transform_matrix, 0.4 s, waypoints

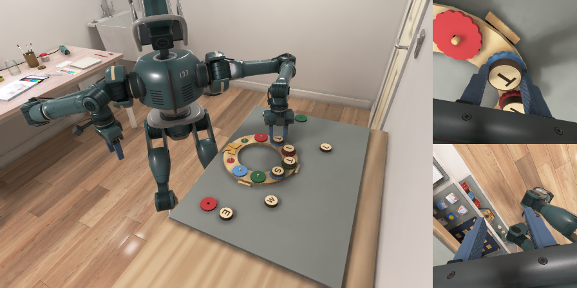R 373 -233 156, 0 0 -100, -84 -54 0, 54. L 339 396 53, 14 -2 -99, 23 97 1, 44. Base. Camera 1196 -4 760, -78 13 -62, 21 97 -7
right matrix: 0.543 -0.840 -0.003 0.373 -0.840 -0.543 0.003 -0.233 -0.004 0.001 -1.000 0.156; gripper: 0.054
left matrix: -0.964 0.228 0.136 0.339 0.227 0.974 -0.017 0.396 -0.136 0.015 -0.991 0.053; gripper: 0.044
base: 0.000 0.000 0.000

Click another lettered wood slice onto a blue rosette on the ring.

right matrix: 0.538 -0.843 -0.002 0.374 -0.843 -0.538 0.009 -0.233 -0.009 -0.003 -1.000 0.156
left matrix: -0.965 0.223 0.136 0.339 0.222 0.975 -0.021 0.395 -0.137 0.010 -0.990 0.053; gripper: 0.059
